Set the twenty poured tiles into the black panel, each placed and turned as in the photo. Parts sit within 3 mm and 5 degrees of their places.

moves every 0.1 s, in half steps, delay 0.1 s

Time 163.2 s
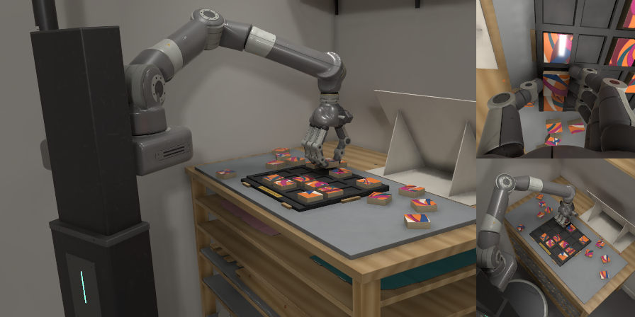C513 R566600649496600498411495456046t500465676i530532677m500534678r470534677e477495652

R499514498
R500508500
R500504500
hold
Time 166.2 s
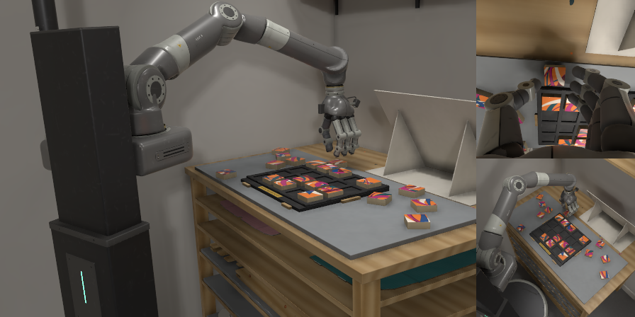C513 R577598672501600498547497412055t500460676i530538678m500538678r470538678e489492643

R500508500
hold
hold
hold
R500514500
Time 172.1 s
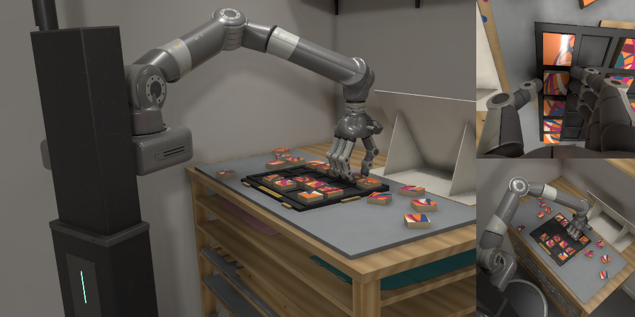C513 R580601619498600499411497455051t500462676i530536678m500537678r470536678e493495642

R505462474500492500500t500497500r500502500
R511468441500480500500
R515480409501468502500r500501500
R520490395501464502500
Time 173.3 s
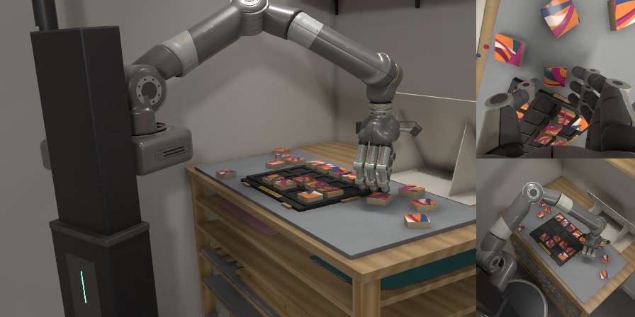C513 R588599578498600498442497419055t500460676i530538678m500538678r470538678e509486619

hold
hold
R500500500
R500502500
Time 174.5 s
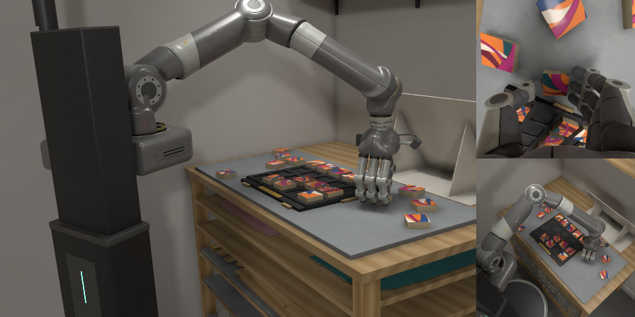C513 R588607578499600498442497419055t500460676i530538678m500538678r470538678e511490619

Rt500504500i500496500m500496500r500496500
Rt500505500m500495500r500495500
Ri500496500m500495500
Rt500505500i500496500m500496500r500496500
Rt500502499i500499500m500499499r500499500
Rt500505499i500499500m500497499r500499500
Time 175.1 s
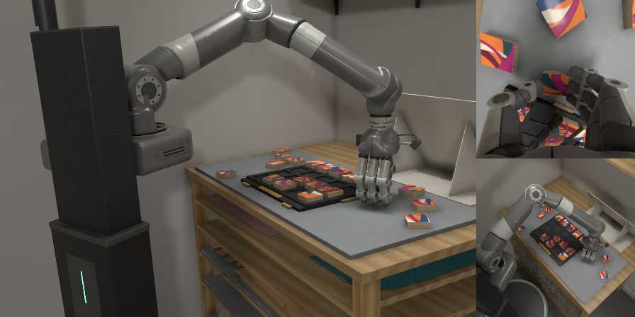C513 R588607578499600498442497419048t500463676i530534678m500534678r470534678e511490619

hold
Rt500506499i500498500m500496500r500498500
Rr500497500
Rm500495499
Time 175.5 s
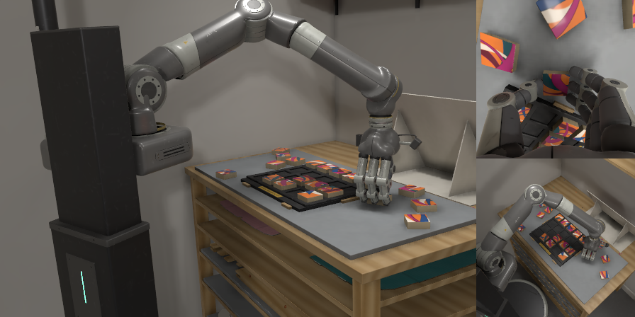C513 R588607578499600498442497419046t500465676i530533678m500534678r470534678e511490619

Ri500497500
Rr500497499
R500490500
R498478501500498500500
R494466510500494500500
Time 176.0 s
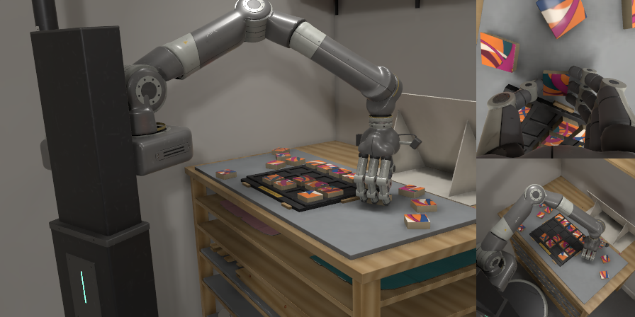C513 R588605578499600498442497419046t500465676i530532678m500534678r470533678e511489619

R486460524500486500500
R465462555498466501500
R448466584498446501500
R439474599498438501500e429450537
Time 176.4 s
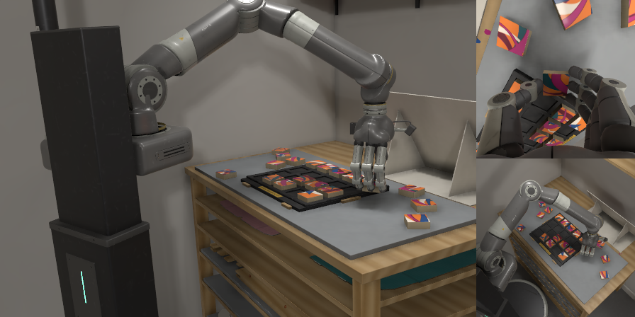C513 R582597587499600497459497409046t500465676i530532678m500534678r470533678e501479624

R438486601499438502500
R439494599499438502500
R441498598498438501500
R439506599498438501500
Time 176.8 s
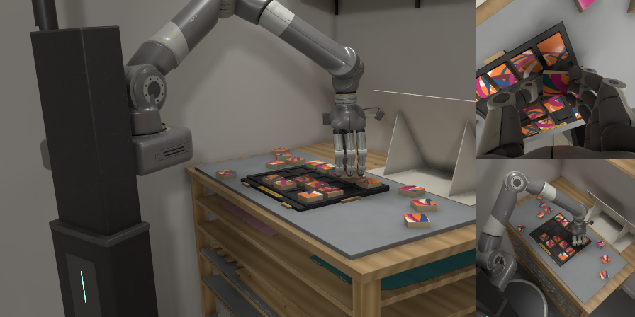C513 R569594610501600496507496400046t500465676i530532678m500534678r470533678e486470630

R442514594501442502500
R459520565501460502500
R480526532501480502500
R493526512
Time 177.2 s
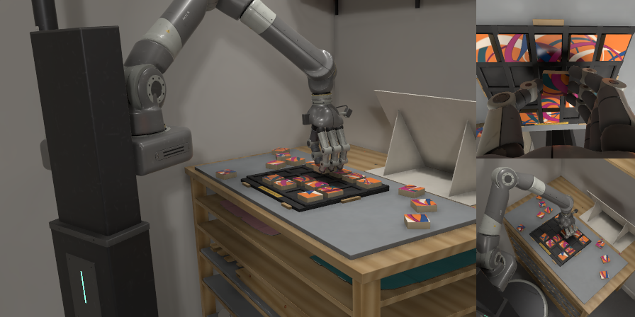C513 R559597626502600496541495409046t500465676i530532678m500534678r470533678e480467632

R499524502
R499518498500500500500
R499512498
R500508500
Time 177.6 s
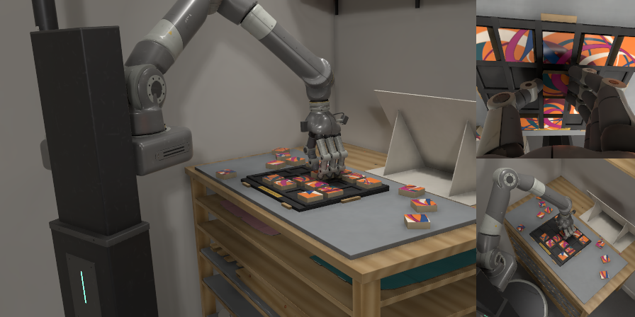C513 R558603628502600496544495410046t500465676i530532678m500534678r470533678e481470633

R500506500
hold
hold
hold
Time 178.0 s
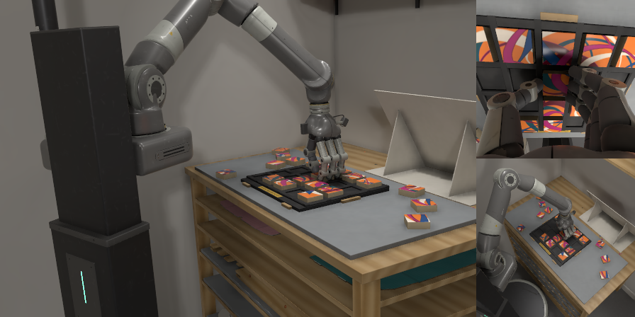C513 R558604628502600496544496410047t500464676i530532678m500534678r470533678e482470634

Rt500503500i500499500m500498500r500499500
Rt500499500i500499500m500499500r500499500
Rt500498500i500502500m500502500r500502500
Rt500497500i500503500m500503500r500503500
hold
Rt500499500i500503500m500501500
R500494500r500501500
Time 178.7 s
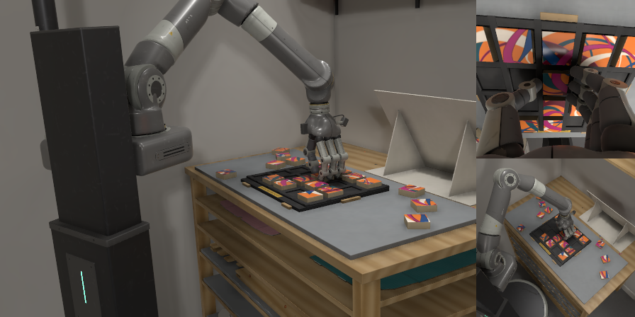C513 R558604628502600496544496410052t500461676i530535678m500537678r470535678e482470634

R500484500r500501500
R502472493499498498500t500498500i500503500m500502500r500503500
R506462484500494500500
R520464458500486500500i500502500
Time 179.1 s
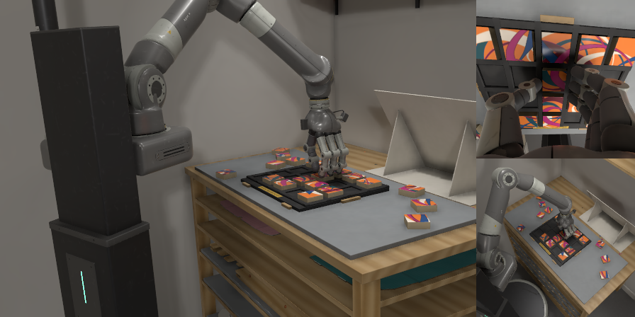C513 R558599627502600496545495411053t500461676i530537678m500537678r470537678e480468633

R537474420502476499500
R546486393501470502500
R551494387501466502500
R547500390500466500500
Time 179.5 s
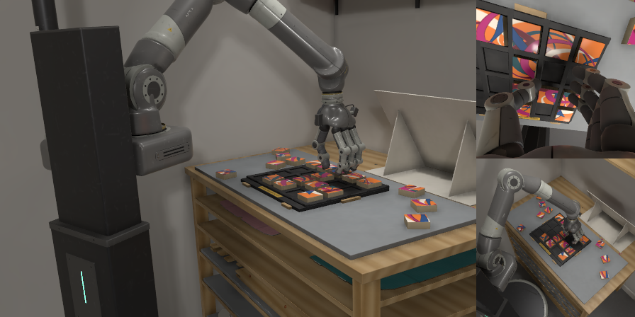C513 R568594605502600497565496424055t500460676i530538678m500538678r470538678e490463618

R547500388500468500500
R549498388500468500500
R549500388500466500500
R547500390500466500500
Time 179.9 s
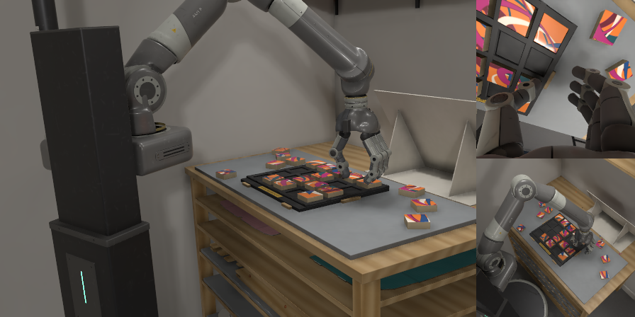C513 R577594583503600498580496440055t500460676i530538678m500538678r470538678e499464607

R547500390500468500500
R549500388500468500500
R549500388502466499500
R547502390502466499500e539532428
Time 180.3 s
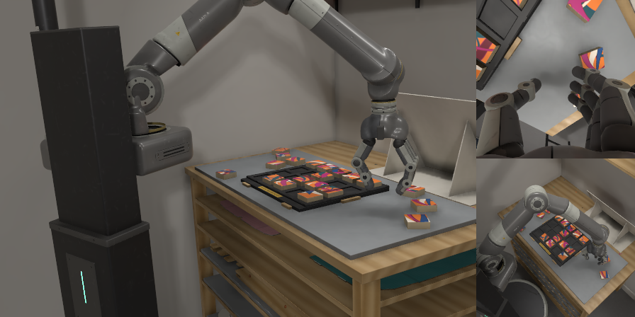C513 R589595555502600499594498467055t500460676i530538678m500538678r470538678e512469585

R547504390499468498500
R538512411499474498500
R522518444499484498500
R510520477499492498500
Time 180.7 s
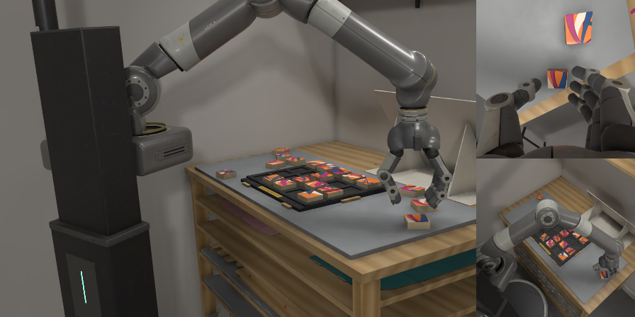C513 R598597535502600500599498486055t500460676i530538678m500538678r470538678e519477572

R503512495
R501506502
hold
hold
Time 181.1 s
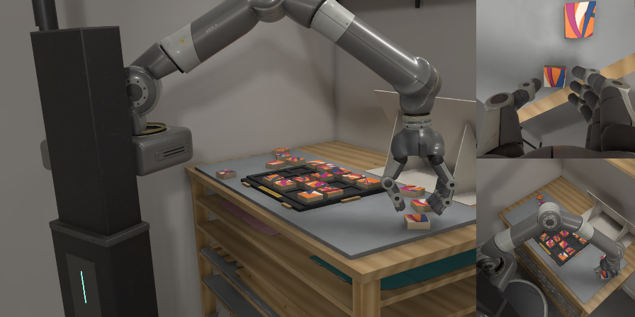C513 R598599535503600500599497487055t500460676i530538678m500538678r470538678e520479572

hold
R500500500
R500502500
R498516501
R498528501
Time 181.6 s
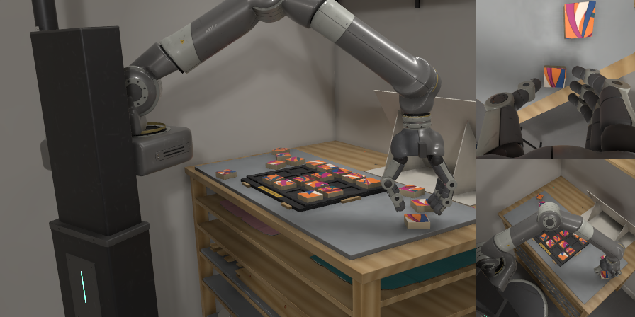C513 R598599535503600500599497487055t500460676i530538678m500538678r470538678e520479572

R500532500
R500526500
R500518500
R500510500
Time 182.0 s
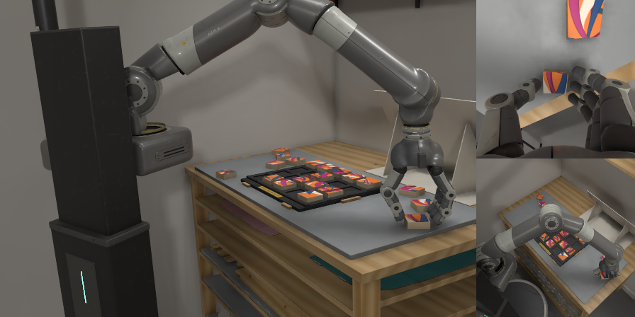C513 R598606535503600500599497487055t500460676i530538678m500538678r470538678e522482571

hold
hold
Rt500504500i500495500m500496500r500496500
Rt500505500m500495500r500495500
Rt500505500i500495500m500495500
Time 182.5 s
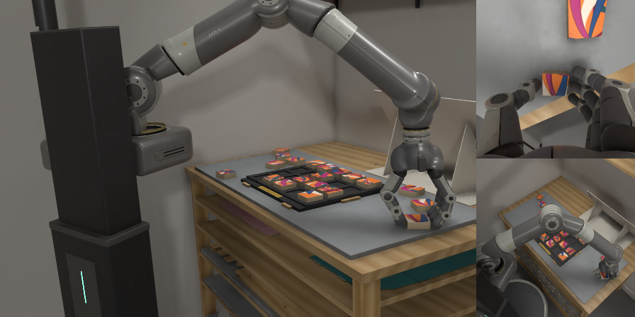C513 R598607535503600500599497487053t500461676i530537678m500537678r470537678e522482571

Rt500501500i500499500m500499500r500500501
Rt500503500i500499500m500498500r500499500
Rt500506498i500497499m500497499r500498499
hold
Rt500506498i500496499m500495499r500497499
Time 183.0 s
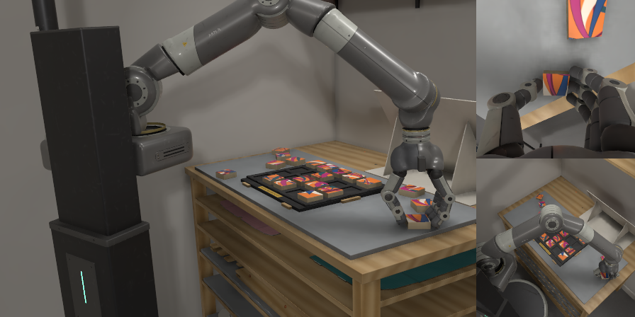C513 R598607535503600500599497487047t500465676i530533678m500535678r470534678e522482571

R500500500t500505499
hold
hold
R500490500
R498478501
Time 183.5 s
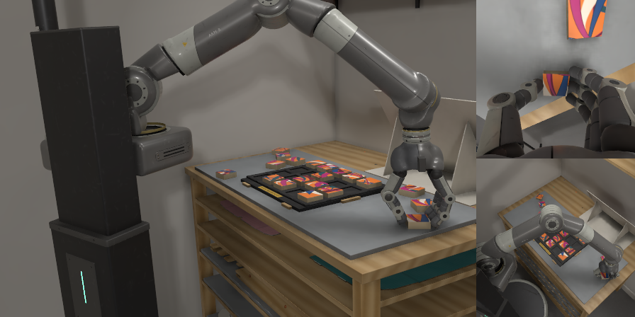C513 R598607535503600500599497487046t500465675i530533678m500534678r470533678e522483571

R490466509500498500500
R479460522500494500500
R451460548499488498500
R425464576499480498500
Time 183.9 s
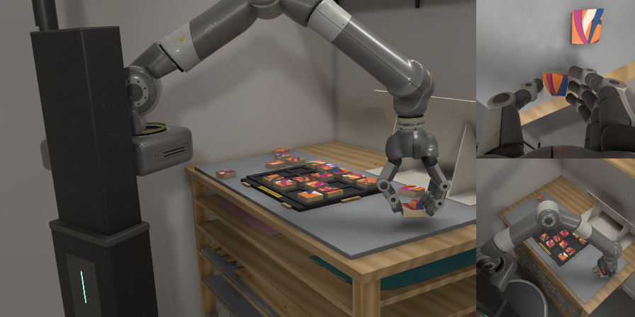C513 R592598540504600500600496492046t500465675i530532678m500534678r470533678e516472575

R412474588499476498500
R410484588499476498500
R412494588499478498500
R412498588499478498500
